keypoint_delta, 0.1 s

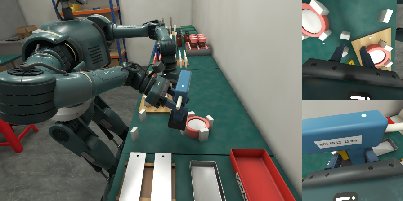R 82 320 477, 84 49 -21, -24 0 -97, 58. L 48 397 680, -1 100 -1, -77 0 63, 46. Base. Camera 513, -4 52 85, 100 8 0

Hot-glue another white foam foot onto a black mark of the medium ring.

R499499500500500496502500505 L512501472500500498501500500
